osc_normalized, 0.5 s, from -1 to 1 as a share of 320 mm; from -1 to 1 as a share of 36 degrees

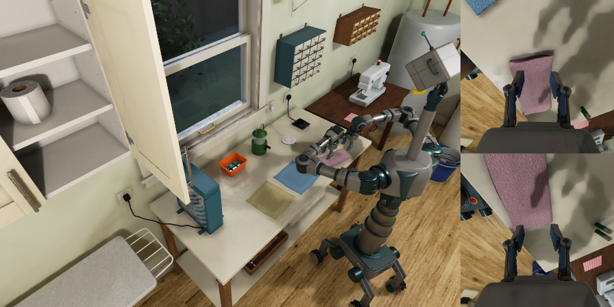R 472 -80 79, 16 2 -99, 98 -10 16, 49. L 468 95 77, 17 2 -99, 98 -11 16, 49. Base. Camera -581 1272 1421, 68 -31 -67, -44 -90 -3

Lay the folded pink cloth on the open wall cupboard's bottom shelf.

[0.029, 0.002, 0.000, 0.298, -0.136, -0.789, -0.25, 0.029, 0.004, -0.004, 0.245, -0.172, -0.780, -0.27, 0.000, 0.000, 0.000]
